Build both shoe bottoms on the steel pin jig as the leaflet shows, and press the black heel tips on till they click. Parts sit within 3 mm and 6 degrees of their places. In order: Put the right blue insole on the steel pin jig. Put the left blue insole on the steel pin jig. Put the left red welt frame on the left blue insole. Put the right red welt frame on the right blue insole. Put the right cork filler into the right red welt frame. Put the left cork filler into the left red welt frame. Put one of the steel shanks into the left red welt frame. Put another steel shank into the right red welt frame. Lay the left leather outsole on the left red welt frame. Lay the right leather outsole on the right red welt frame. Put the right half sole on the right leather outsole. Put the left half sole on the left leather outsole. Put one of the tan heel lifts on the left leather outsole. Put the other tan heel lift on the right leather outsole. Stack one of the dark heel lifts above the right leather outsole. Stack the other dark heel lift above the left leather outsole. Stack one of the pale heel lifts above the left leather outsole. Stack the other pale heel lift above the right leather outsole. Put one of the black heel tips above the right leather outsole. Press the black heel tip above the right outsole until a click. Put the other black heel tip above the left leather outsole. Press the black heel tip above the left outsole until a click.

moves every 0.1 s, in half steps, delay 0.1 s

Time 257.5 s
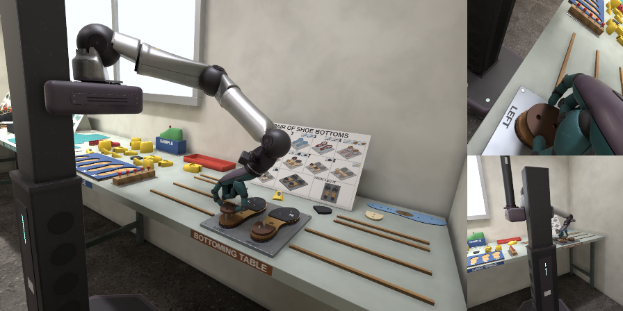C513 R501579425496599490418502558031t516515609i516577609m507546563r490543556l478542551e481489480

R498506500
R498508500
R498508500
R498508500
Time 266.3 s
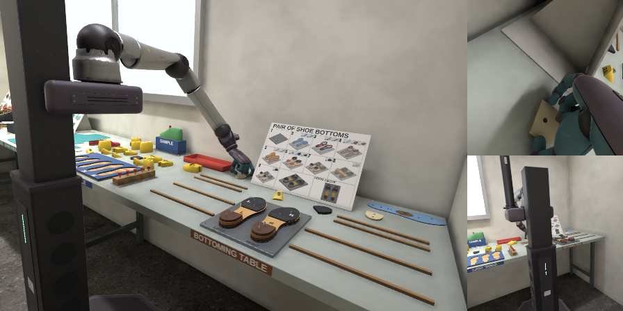C513 R515593548499600500588501453030t516516608i516578608m507544568r490540560l479540554e439474529

Rm500500497r500501497l500500498
hold
hold
R500482498t500506499i500495499m500501498r500501499l500501499
R500460498
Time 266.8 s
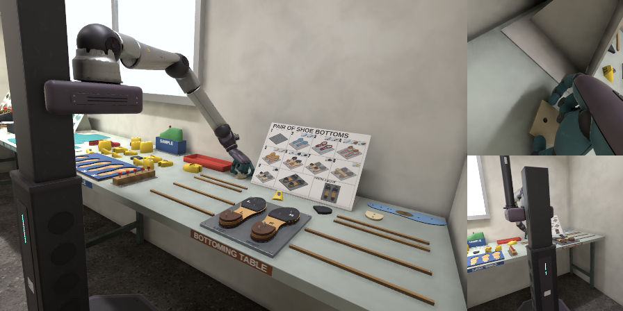C513 R515593548499600500588501453030t516516608i516578608m507544564r490541557l479540552e439474529

R501426496t500505499
R499406487r499501499l500501499
R496406458
R492424423500502498500
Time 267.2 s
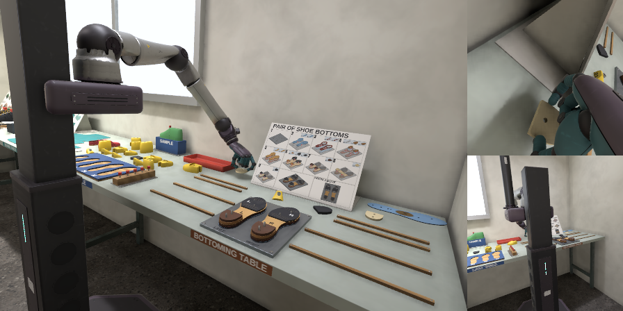C513 R515581547499600500588501453031t516516608i516578609m507545563r490542556l478541551e437460530

R490454390r500501500
R488476373502504498500
R487492365
R488498363502504500500
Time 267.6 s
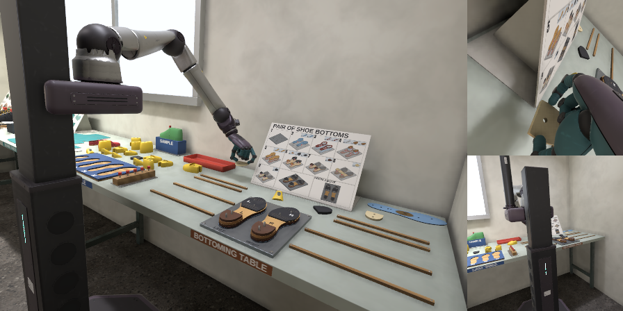C513 R513573529500600501588500452031t516516608i516578609m507545563r490543556l478542550e434451529

R488500363502504500500
R488498363502506498500
R486498362
R486498362500504498500
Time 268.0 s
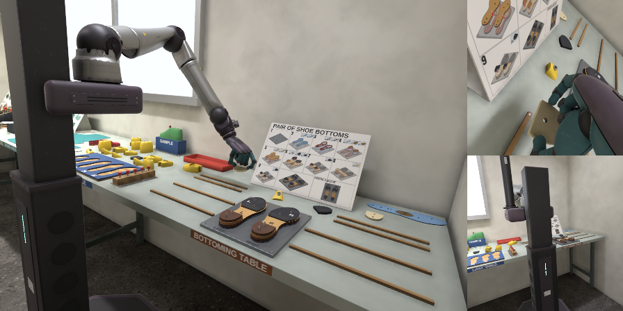C513 R511573506500600503586501450031t516516608i516578609m507545563r490543556l478542550e436450528

R486498362500504498500
R488498363502504498500e530526492
R488500363502504498500
R486500362502504498500
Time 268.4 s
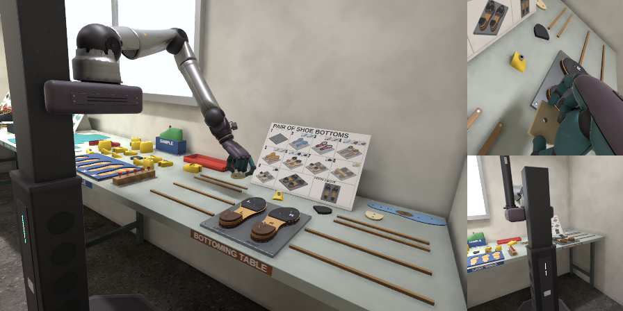C513 R509573482502600503585500448031t516516608i516578609m507545563r490543556l478542550e440454527

R485500364502504498500
R486498362502504498500
R486500362502504498500e567544463
R488498363e568552457
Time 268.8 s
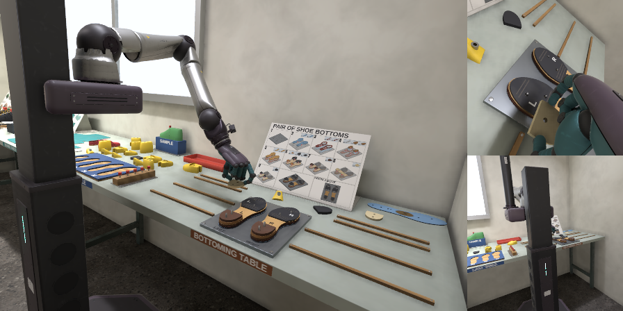C513 R507573459502600505584501446031t516516608i516578609m507545563r490543556l478542550e451461522

R487500365502504498500e572552448
R487502368e574552438
R488522391500504498500
R490540420
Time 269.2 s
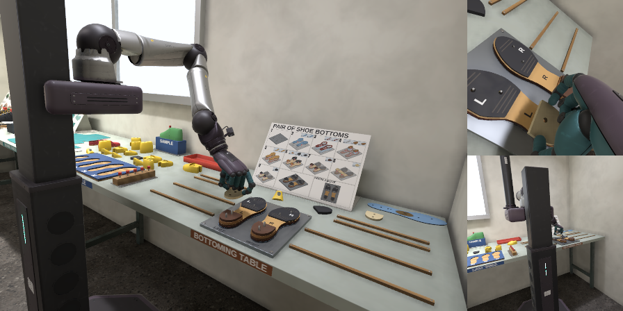C513 R505573436503600506583501444031t516516608i516578609m507545563r490543556l478542550e463470512

R495538456500502500500e521554476
R496522479
hold
hold
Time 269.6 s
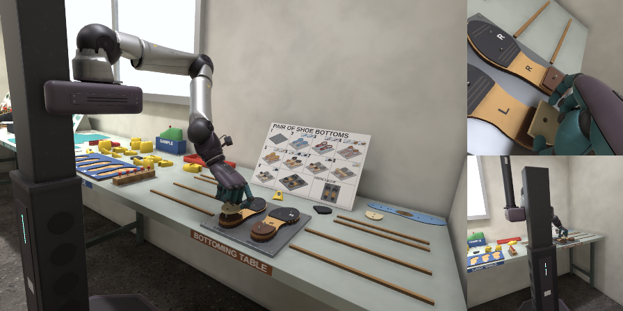C513 R504579428503600506582501443031t516516608i516578609m507545563r490543556l478542550e466477509

hold
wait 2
R498500502
hold
hold
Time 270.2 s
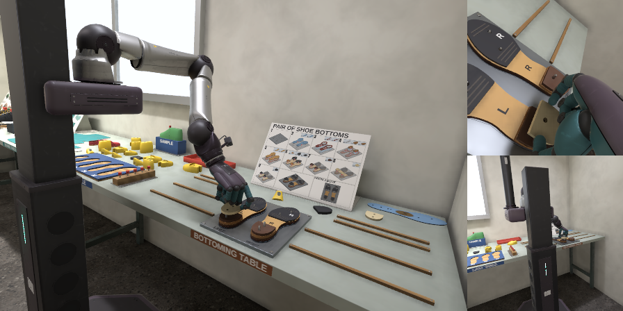C513 R504579428503600506582501443031t516516608i516578609m507545563r490543556l478542550e466477509

hold
R498500502498500502500
R496502501493500503500
R497504504489500504500
R497506504489500504500
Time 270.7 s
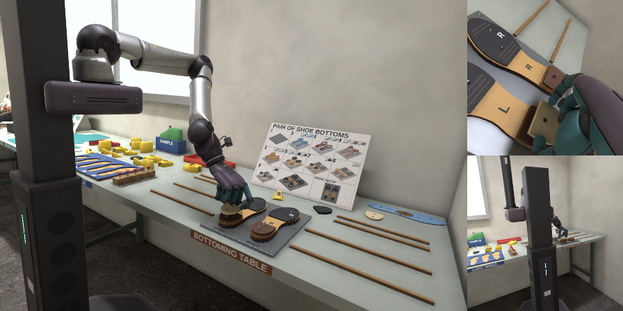C513 R504579428502600503582500443031t516516608i516578609m507545563r490543556l478542550e464478510

R497506504
R498508502496500501500
R498510500
R498512500
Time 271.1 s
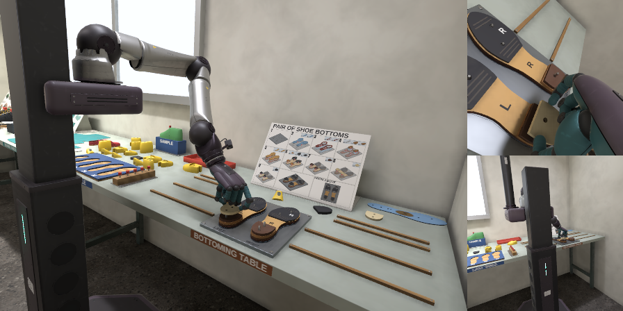C513 R504581429501600499582499443031t516516608i516578609m507545563r490543556l478542550e462479512

hold
hold
hold
hold
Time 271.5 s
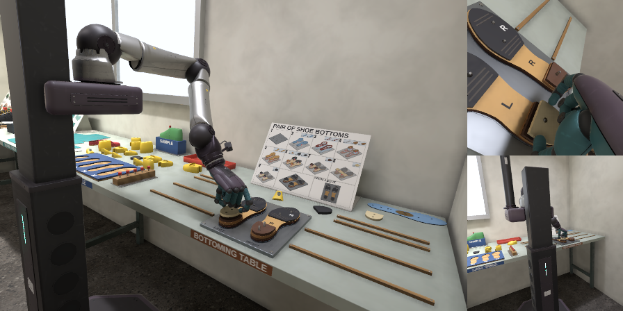C513 R504582429501600499582499443031t516516608i516578609m507545563r490543556l478542550e462480512

R498506498
R500510498
R500510500
hold
hold
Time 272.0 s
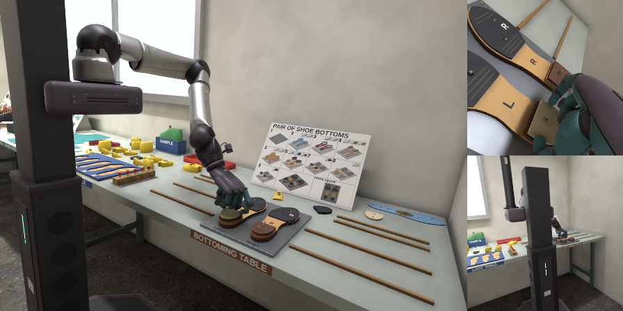C513 R504583429501600499582499443031t516516608i516578609m507545563r490543556l478542550e462481512

hold
R498498498t500503499i500497499
R498496498t500501500i500499500
R498492498t500499502i500501502
R498490498t499497504i499503505
R498490498i499504505m500500501
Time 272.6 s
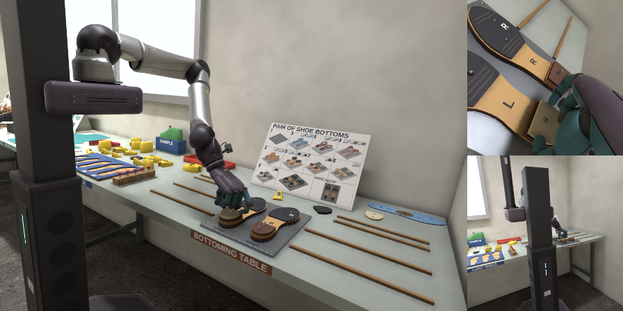C513 R504583429501600499582499443031t516516609i516578610m507545563r490543556l478542550e463480512

R498486500t500497503m500499505r500500503l500499501
R500468500t500498502m500498507r500499504l501498505
R500446500t500498501i500501500m500498508r500496505l500498504e502450500
R498434498m500500506r500498506l501499506
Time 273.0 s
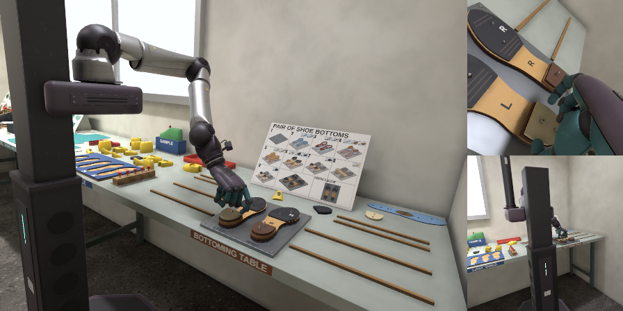C513 R504579429501600499582499443036t515512613i515582614m507543568r490542559l478540553e463476512

R498434498m500501504r500500504
R498454500r500501503l501500504
Rr500500502e498478502
Rm500500501
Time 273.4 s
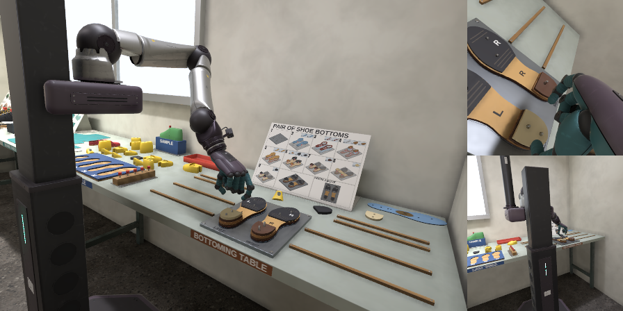C513 R504569429501600499582499443038t515511613i515583614m507544573r490541564l479539559e463467512

hold
hold
Rr500500501 B500499500
B501494500
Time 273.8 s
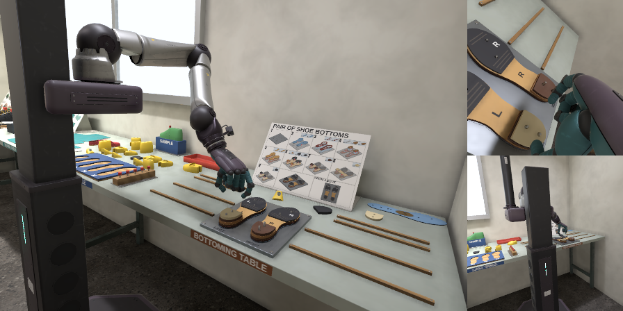C513 R504569429501600499582499443038t515511613i515583614m507544574r490541566l479539559e463467512

B503485500
B505473500
B508462500
B510453500
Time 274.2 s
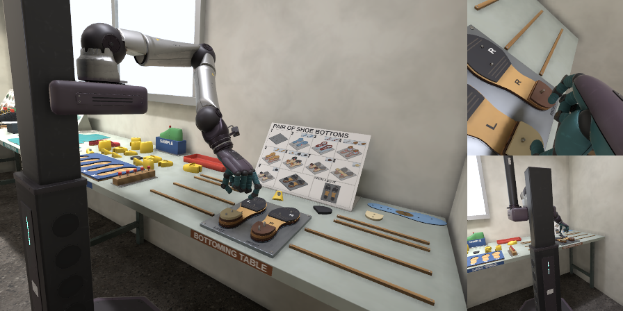C513 R513569424501600499582499443038t515511613i515583614m507544574r490541566l479539559e472467507

R501500496 B511446500
B511440500
B512436500
B513434500
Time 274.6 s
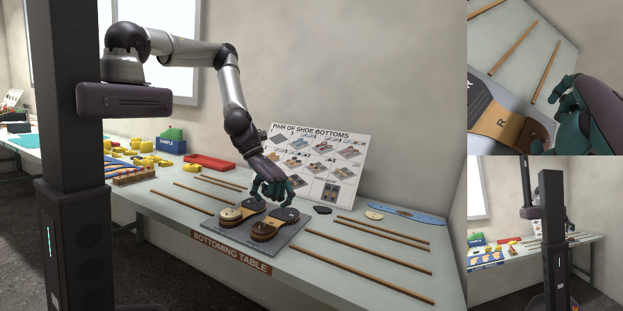C513 R535569413501600499582499443038t515511613i515583614m507544574r490541566l479539559e495467496

B514434500
B513435500
B512439500
B511445500
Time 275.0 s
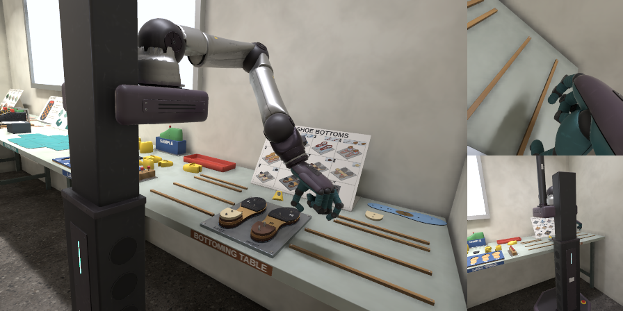C513 R561569400500600499582499443038t515511613i515583614m507544574r490541566l479539559e520467483

B510452500
B508460500
R496498501500500500500 B505470500
B503482500
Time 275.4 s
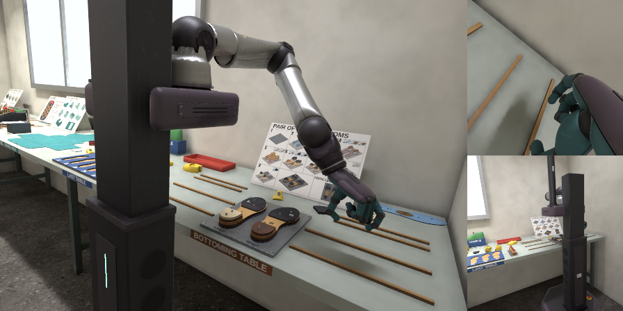C513 R577569392500600499582499443038t515511613i515583614m507544574r490541566l479539559e536467475

B502493500
hold
hold
hold
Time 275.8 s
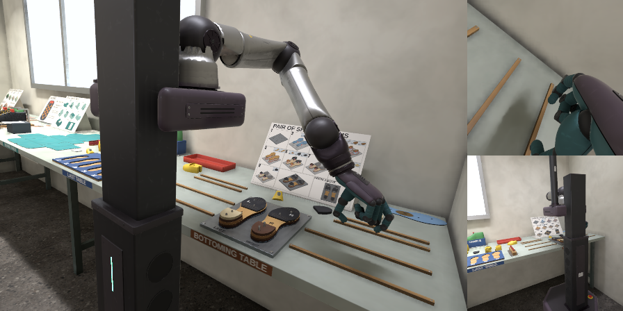C513 R578569392500600499582499443038t515511613i515583614m507544574r490541566l479539559e537467475

hold
hold
hold
hold
R516500522500486500500t500498503i500503504
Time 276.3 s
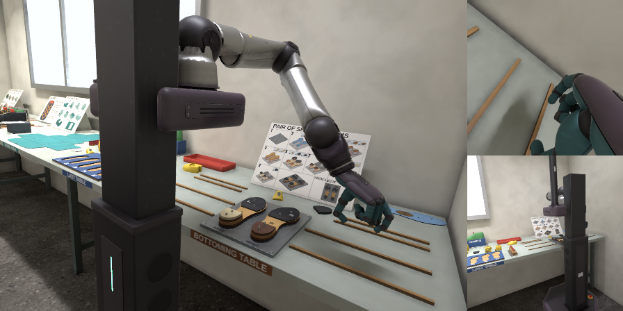C513 R578569391500600499582499443038t515511613i515583614m507544574r490541566l479539559e538467475

R533502548500470500500
R554504577500452500500e477514524
R562504593500442500500t500499502e477520520
R571504601502436500500e479520520
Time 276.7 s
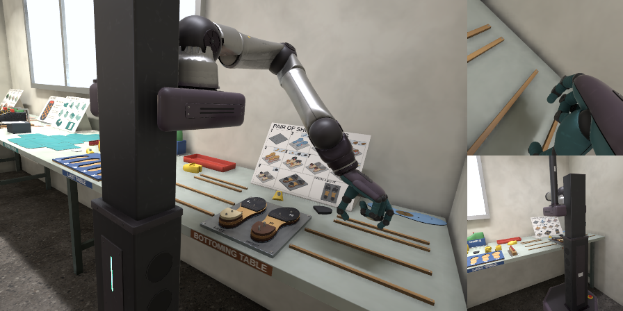C513 R586570402500600499593499464041t515509616i515586618m507544574r490541566l479539559e534469478

R573504603502434500500
R573504603502434500500
R574504605500432500500e502512500
R574504603500434500500e505516495
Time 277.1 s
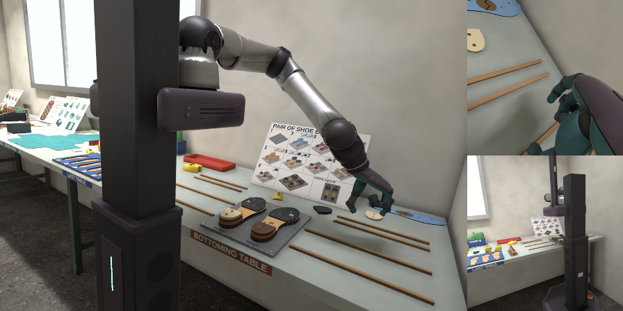C513 R599571420500600499600500503042t515508617i515586618m507544574r490541566l479539559e533471479

R572506605500434500500e510522490
R573504603502434500500e513522488
R573504603502434500500e521522480
R573504603502434500500e523526476
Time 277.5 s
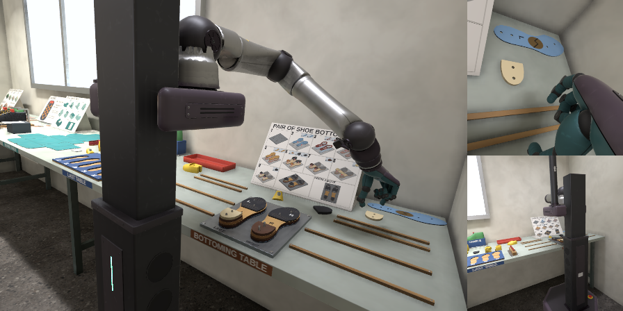C513 R612572439499600499591501542042t515508617i515586618m507544574r490541566l479539559e535475477

R573504603502434500500e532526466
R566514593502438500500e530536463
R557524579500444500500
R538550555500462500500
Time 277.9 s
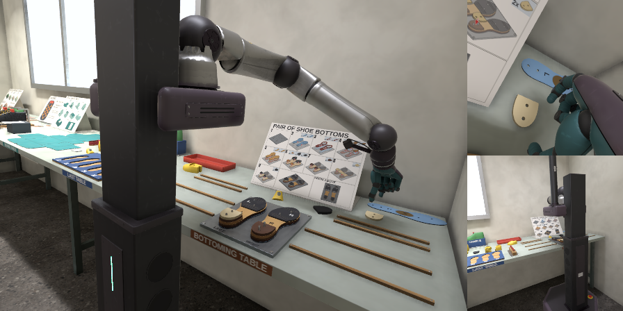C513 R624574456499600499569502573042t515508617i515586618m507544574r490541566l479539559e541480471

R522564533
R507554514
R501530504502500498500
hold
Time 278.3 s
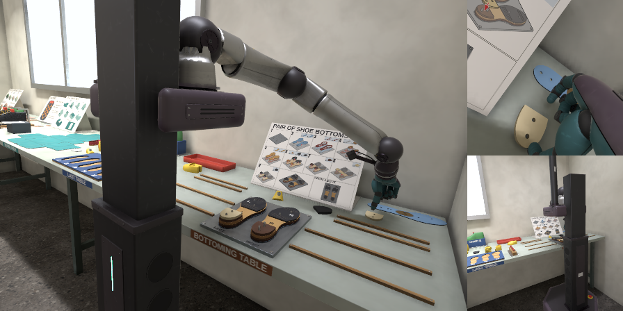C513 R627583460499600499562502579042t515508617i515586618m507544574r490541566l479539559e543487466

hold
hold
R495516495
R491532494
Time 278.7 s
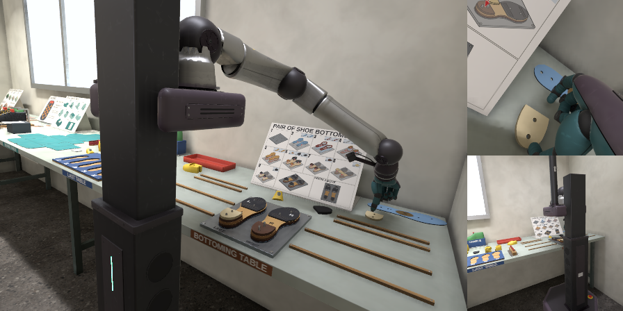C513 R627584460499600499562501578042t515508617i515586618m507544574r490541566l479539559e543487466

R491542494
R495536497500498498500
R496528497
R498520498
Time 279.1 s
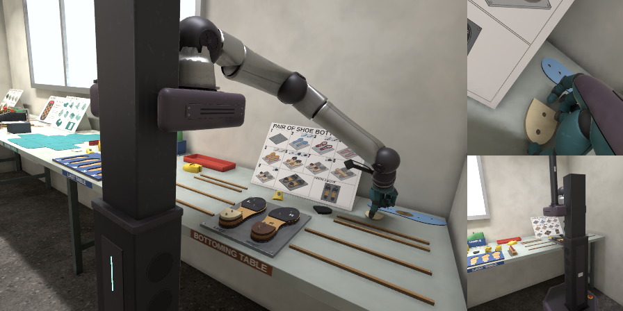C513 R626591459500600499561501579042t515508617i515586618m507544574r490541566l479539559e544491464

hold
hold
hold
Rt500503496i501495493
R496506497t500506492
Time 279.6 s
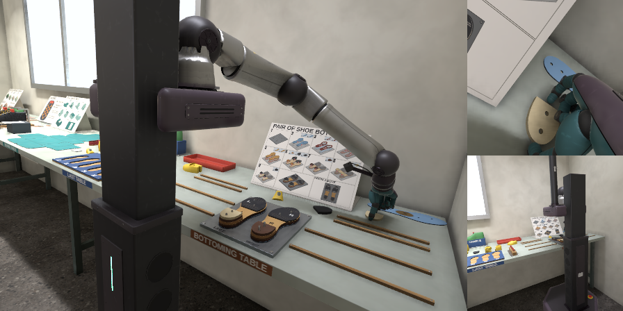C513 R626592459500600499561501579042t515508617i515585618m507544574r490541566l479539559e544492464

Ri500495492
Rt500503497i499500500
Rt500501503i500497501m500500499r500500499
Rt500502504i500496502m500500497r500500497l500500498
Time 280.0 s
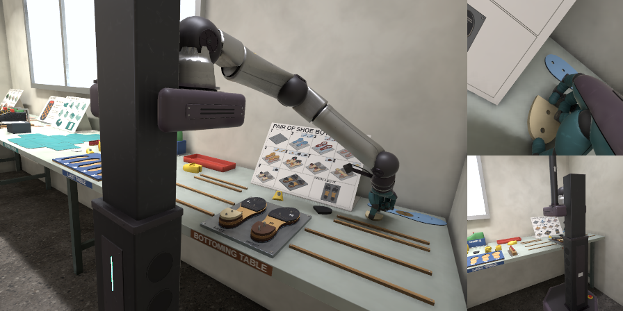C513 R626592459500600499561501579034t515513610i515581611m507544574r490541566l479539559e544492464

hold
Rt500504499i501495498m500500497r500500497l500500497
R498502500i501496498m500500497r500500497
Rm500500497l500500498
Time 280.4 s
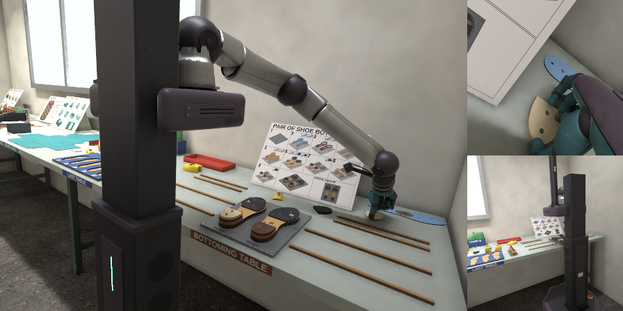C513 R626592459500600499561501579033t515513612i515579611m507544571r490541563l479539557e544492464

Rm500500497r500501498l500501498
Rr500501498
hold
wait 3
R498482498
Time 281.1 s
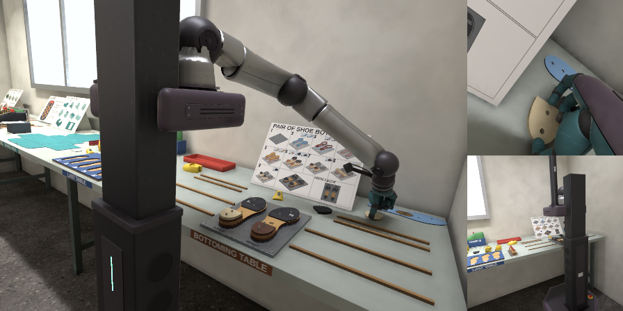C513 R626592459500600499561501579033t515513611i516579611m507544567r490541560l478540554e544492464

R498460498t501504500
R498424500m500500499l501500499e490458527
R494396501t500505499i500495498m500501498r500501498e487438534
R471386500m500500497l500501498e474428548
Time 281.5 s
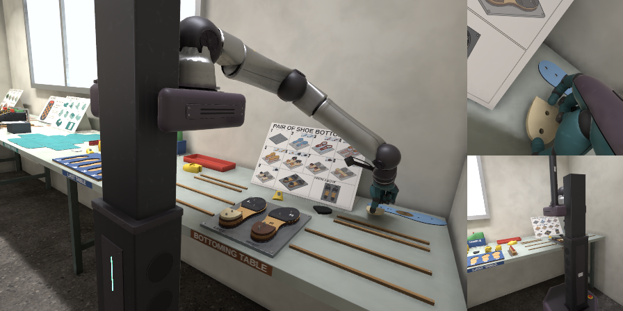C513 R626582459500600499561501579033t516513612i516579611m507544566r490542559l479540554e543486467

R445394501m500500497r500501498e464424554
R408430501m500501498r499501498l500501498e446440564
R381464502500498502500t501506499e435454566
R363492500500496502500m500501499e430472563
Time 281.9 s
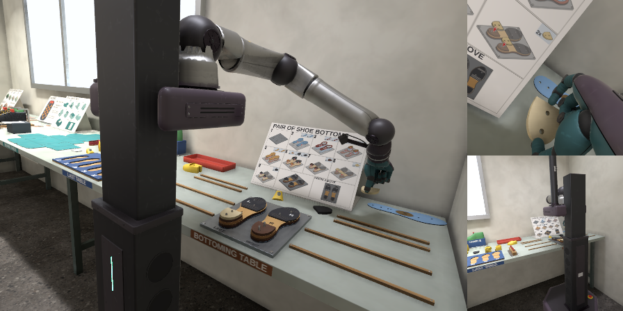C513 R613568459500600499561500579034t515513612i515579610m507545563r490543557l478542551e534474478

R357502501e431478557
R357504501e427486554
R357506501500496502500
R359506499
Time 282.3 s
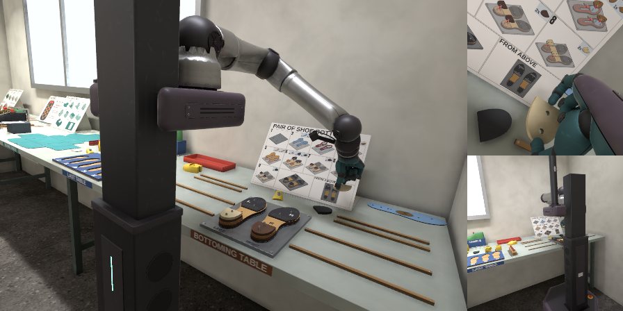C513 R588569460500600499560500580034t516513611i515579610m507545563r489543557l478542551e521471488

R359504499e426486540
R359506499500496502500e425494535
R359504499e422498533
R359506499
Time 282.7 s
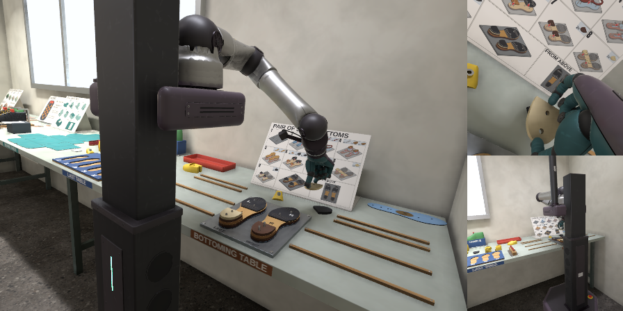C513 R564570460500600499558501581034t516513611i515579610m507545563r489543557l478542551e508469494

R363502500502498500500
R380504499
R406502499500498500500e442500514
R443502498500498502500
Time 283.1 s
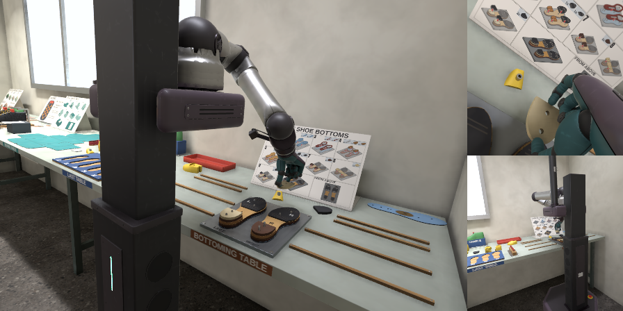C513 R543570460500600500558500582034t516513611i515579610m507545563r489543557l478542551e496468498

R472502498
hold
R498500498
hold
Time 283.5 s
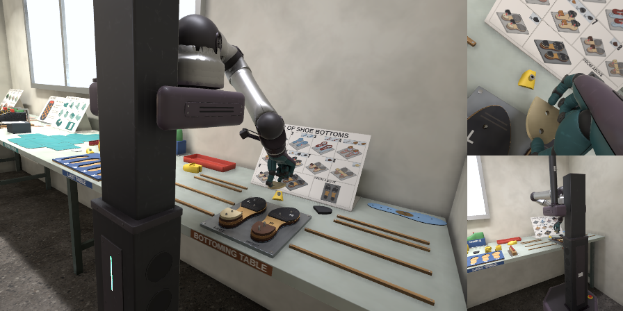C513 R539570460500600499557501582034t516513611i515579610m507545563r489543557l478542551e493468499

Rt499505499r500500499
hold
hold
hold
hold
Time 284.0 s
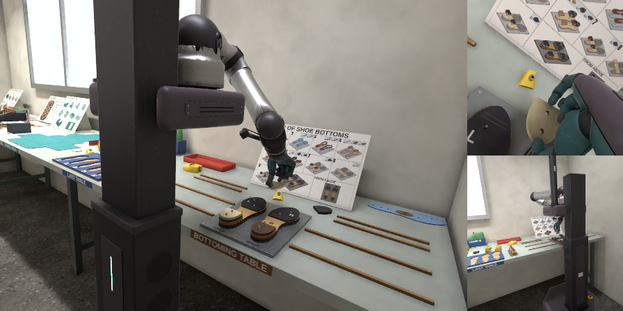C513 R539570460500600499557501582034t515513611i515579610m507545563r490543556l478542551e494468499

R501498496
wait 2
B497499500
R500500498 B488496500
B474490500
B461485500
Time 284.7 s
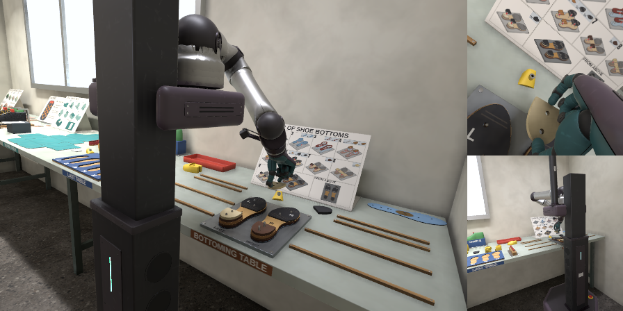C513 R538570458499600499557501582034t515513611i515579610m507545563r490543556l478542551e492468494

B451481501
B445479501
B443478501
B444479501
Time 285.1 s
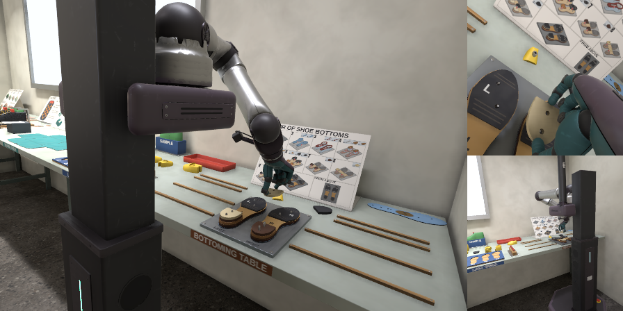C513 R531570435500600499557501582034t515513611i515579610m507545563r490543556l478542551e485468471

B449480501
B457483500
B468487500
B480493500
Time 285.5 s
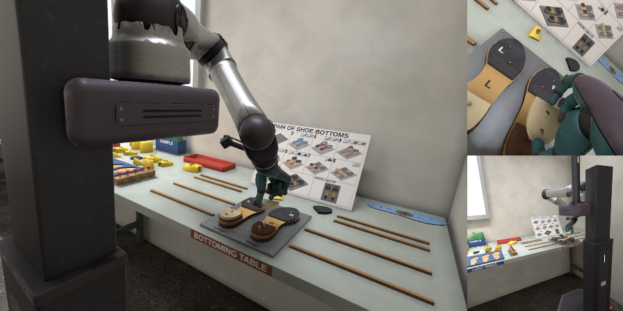C513 R525570414500600500557501582034t515513611i515579610m507545563r490543556l478542551e479468451

hold
hold
hold
hold
